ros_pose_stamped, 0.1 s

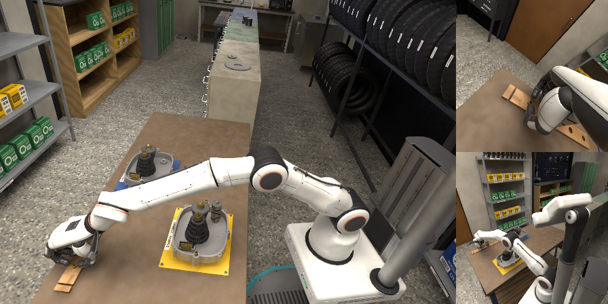R 909 4 15, 4 -1 -100, 97 -23 4, 8, tips 24 45 154, 25 88 156, 9 62 105, -14 57 94, -30 56 84. Base. Camera 606 575 839, -18 -80 -57, -98 16 10
pose: {position: {x: 0.9085, y: 0.0037, z: 0.0154}, orientation: {x: 0.783, y: 0.622, z: 0.012, w: 0.017}}
gripper: {position: 0.0083}
thumb: {thumb_x: 0.0243, thumb_y: 0.0453, thumb_z: 0.1543}
index: {index_x: 0.0253, index_y: 0.0879, index_z: 0.1565}
middle: {middle_x: 0.0089, middle_y: 0.0620, middle_z: 0.1052}
ring: {ring_x: -0.0137, ring_y: 0.0570, ring_z: 0.0935}
little: {little_x: -0.0300, little_y: 0.0558, little_z: 0.0844}
base: {forward: 0.0000, left: 0.0000, turn_left: 0.000}

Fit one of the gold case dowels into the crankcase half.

pose: {position: {x: 0.9086, y: 0.0037, z: 0.0156}, orientation: {x: 0.783, y: 0.622, z: 0.012, w: 0.017}}
gripper: {position: 0.0012}
thumb: {thumb_x: 0.0243, thumb_y: 0.0503, thumb_z: 0.1543}
index: {index_x: 0.0253, index_y: 0.0827, index_z: 0.1565}
middle: {middle_x: 0.0093, middle_y: 0.0615, middle_z: 0.1048}
ring: {ring_x: -0.0138, ring_y: 0.0573, ring_z: 0.0938}
little: {little_x: -0.0297, little_y: 0.0559, little_z: 0.0845}
